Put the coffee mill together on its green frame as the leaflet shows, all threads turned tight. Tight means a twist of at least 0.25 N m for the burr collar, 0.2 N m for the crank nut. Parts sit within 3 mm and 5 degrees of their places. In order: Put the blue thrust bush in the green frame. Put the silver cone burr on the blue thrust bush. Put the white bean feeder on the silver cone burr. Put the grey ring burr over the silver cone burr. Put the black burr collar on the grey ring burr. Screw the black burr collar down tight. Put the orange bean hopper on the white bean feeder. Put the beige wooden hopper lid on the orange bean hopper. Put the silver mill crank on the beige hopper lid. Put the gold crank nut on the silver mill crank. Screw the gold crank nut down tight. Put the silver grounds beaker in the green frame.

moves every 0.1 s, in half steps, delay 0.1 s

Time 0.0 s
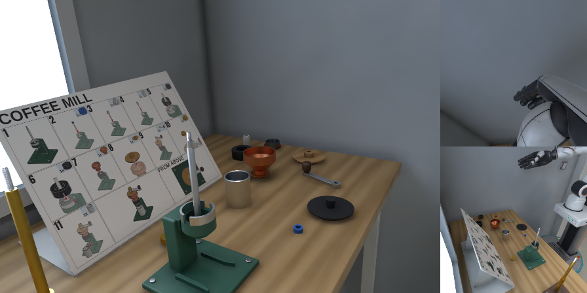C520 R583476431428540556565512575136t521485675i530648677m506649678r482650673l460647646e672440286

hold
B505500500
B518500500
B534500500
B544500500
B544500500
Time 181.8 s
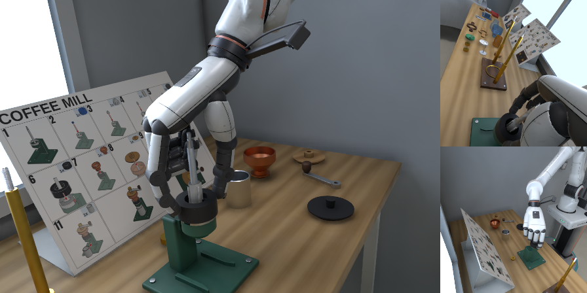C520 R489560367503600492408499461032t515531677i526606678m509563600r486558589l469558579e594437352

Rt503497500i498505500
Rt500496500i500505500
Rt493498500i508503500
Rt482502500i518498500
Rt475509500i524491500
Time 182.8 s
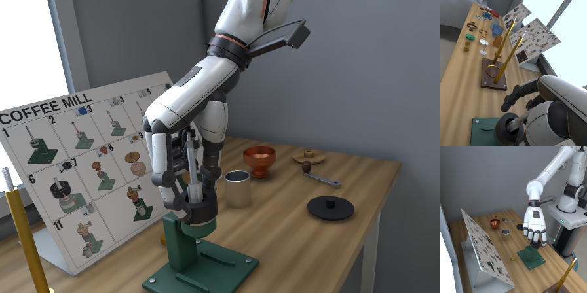C520 R490559367503600492408500461018t492540677i549597677m509563600r486558589l469558579e594437352

Rt509506500i495496499
Rt510505500i493497499
Rt512504500i492498499
Rt515504500i490499499
Rt516504499i488498499
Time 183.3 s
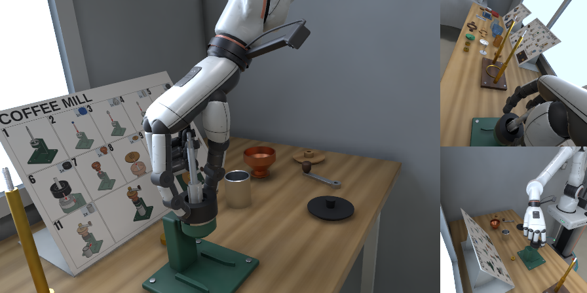C520 R490559367503600492408500461022t498537677i543598678m509563600r486558589l469558579e594437352

Rt517505499i487497499
Rt516507498i488495499
Rt514509498i491494499
Rt507501499i494502500
Rt503498499i497504500
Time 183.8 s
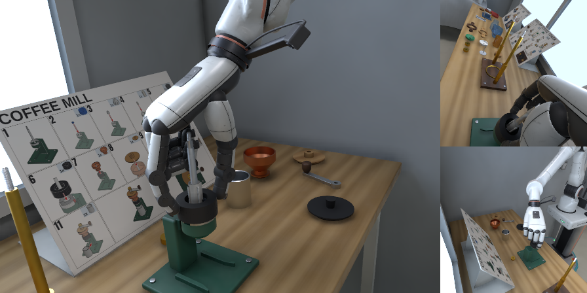C520 R489559367503600492408499461032t518530677i524606678m509562600r486558589l469558579e594437352

Rt502496500i499505500
Rt497497500i504504500
Rt486500500i514500500
Rt476507500i522494500
Rt475512500i523489500
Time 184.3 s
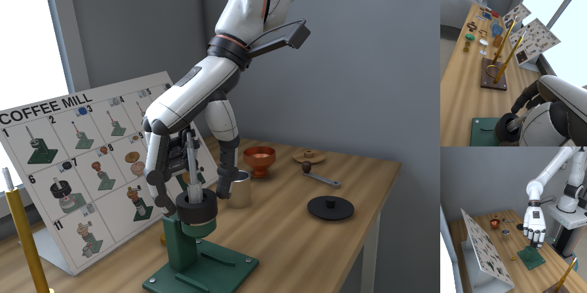C520 R490559367503600492408500461039t516527677i527611678m509563600r486558589l469558579e594437352

Rt485512499i514489499
Rt497511500i504490499
Rt505511500i496490499
Rt507510500i494490499
Rt508507501i495495500
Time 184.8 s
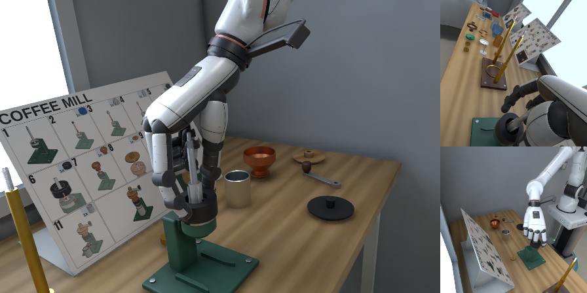C520 R490559367503600492408500461017t493541677i548595677m509563600r486558589l469558579e594437352

Rt510505500i495496499
Rt512504500i493498499
R502500499t514503499i490499498
Rt516503499i488499499
Rt517505499i487498499
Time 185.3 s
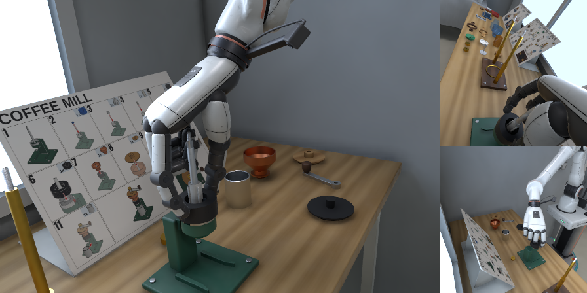C520 R490560367503600492408500461023t499536677i541599678m509562600r486558589l469558579e594437352

Rt517507499i488496499
Rt515508498i490495499
Rt512510498i493493499
Rt505500499i496503500
Rt502497499i498506500
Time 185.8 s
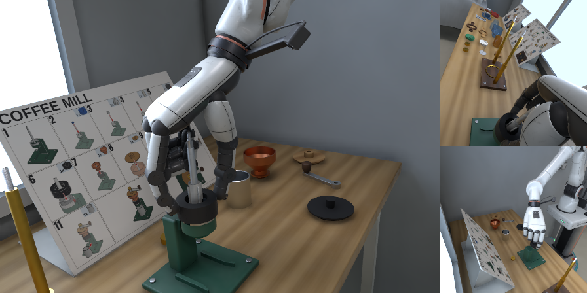C520 R489560367502600492408499460033t519530677i523606677m509562600r486558589l469558579e594437352

Rt499497499i501505500
Rt491498500i510502500
Rt480504500i520496500
Rt475510500i524491500
Rt481512500i518489500
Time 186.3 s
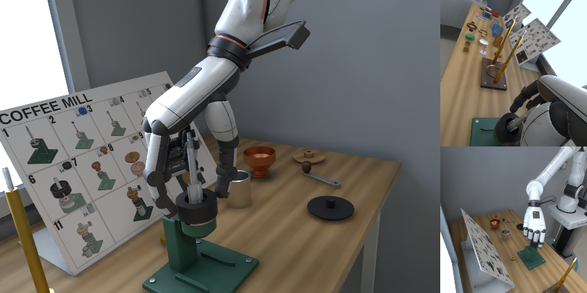C520 R490560367503600492408500461037t510528676i533610678m509563600r486558589l469558579e594437352

Rt492511500i507490500
Rt502511500i498490499
Rt507511500i495490499
Rt508508500i495493499
Rt509506500i495496499
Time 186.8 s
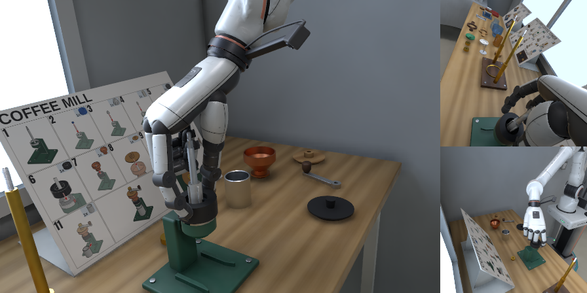C520 R490560367503600492408500461016t493541677i547595677m509563600r486558589l469558579e594437352

Rt511504500i494497499
Rt513504500i491498499
Rt515503500i489499499
Rt517504499i488498499
Rt517506499i488497499
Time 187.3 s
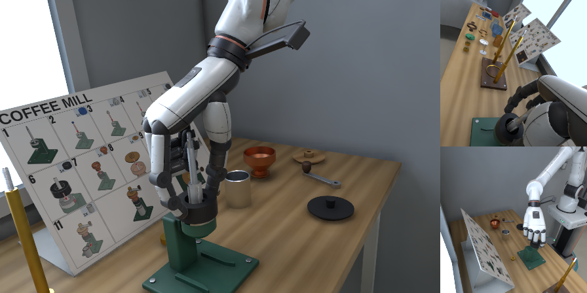C520 R490560367503600492408500461025t502535677i539601678m509562600r486558589l469558579e594437352

Rt516507498i489495499
Rt514509498i491494499
Rt507500499i494502500
Rt503497500i497504500
Rt501496500i500505500
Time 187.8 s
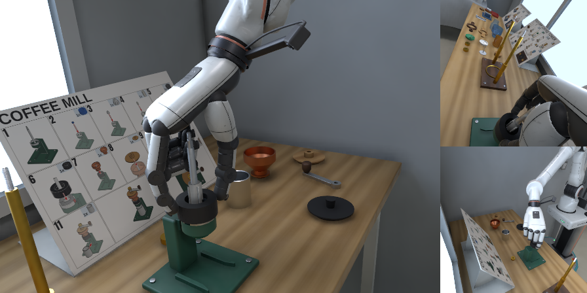C520 R489560367503600492408499461033t520530677i522607678m509563600r486558589l469558579e594437352

Rt495498500i506503500
Rt484502500i516499500
Rt475508500i523493500
Rt476512499i522489500
Rt487512499i512489499
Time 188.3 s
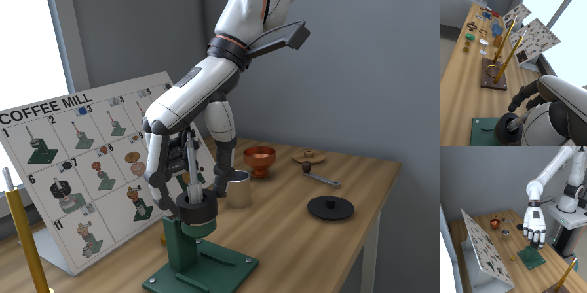C520 R490560367503600492408500461035t504530677i538608678m509563600r486558589l469558579e594437352

Rt499511500i502490499
Rt506511500i495490499
Rt508510500i495491499
Rt509506501i495495500
Rt510504500i494497499
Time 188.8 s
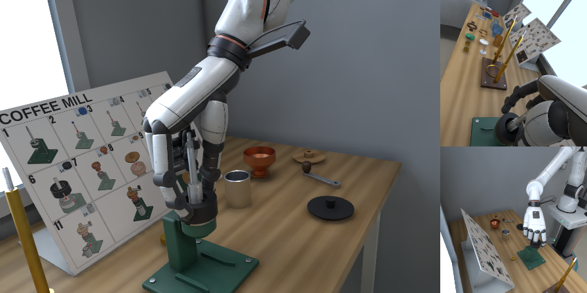C520 R490560367503600492408500461016t493542676i548595677m509563600r486558589l469558579e594437352

Rt513503500i492498499
Rt515503499i490499498
Rt516504499i488499499
Rt517505499i487498499
Rt517507499i488496499
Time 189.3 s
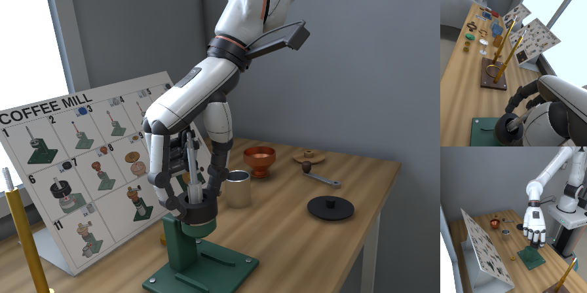C520 R489560367503600492408500461027t504534677i537602677m509563600r486558589l469558579e594437352

Rt515509498i490494499
Rt511510498i493493499
Rt505499499i496503500
Rt503496499i499506500
Rt499496500i503505500
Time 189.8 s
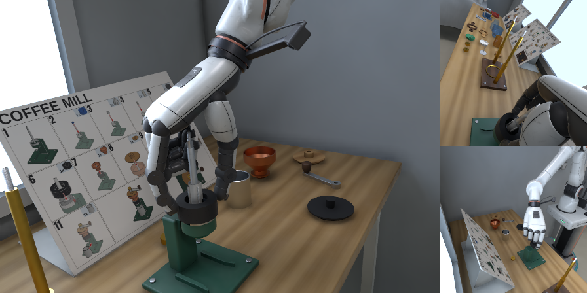C520 R489560367503600492408499460033t519530677i521607677m509563600r486558589l469558579e594437352

Rt489499500i512501500
Rt478505500i521495500
Rt475511500i524490500
Rt483512500i517489500
Rt495512500i506490500
